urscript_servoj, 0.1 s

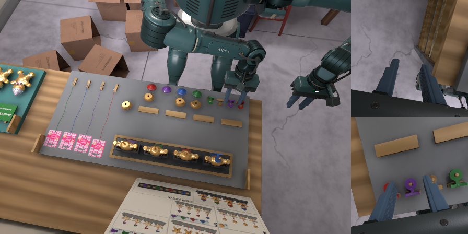R joints 100 -14 -105 91 80 -78 -74, 374 149 72, 34 1 -94, 1 -100 0, 43. L joints 108 88 -107 126 83 -82 -141, 369 372 106, 20 2 -98, 1 -100 -1, 34. Torso joints 330. Base. Camera 733 -22 746, -35 -6 -94, -17 98 1
servoj([1.7514, -0.2365, -1.8290, 1.5915, 1.3999, -1.3528, -1.2843]) # right
rq_move(156) # right
servoj([1.8824, 1.5394, -1.8691, 2.2057, 1.4492, -1.4284, -2.4613]) # left
rq_move(177) # left
set_torso([0.330])
set_base([0.000, 0.000, 0.0000])

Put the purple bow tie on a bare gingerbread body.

servoj([1.7492, -0.2396, -1.8303, 1.5892, 1.3984, -1.3522, -1.2830]) # right
rq_move(182) # right
servoj([1.8824, 1.5368, -1.8690, 2.2048, 1.4500, -1.4295, -2.4594]) # left
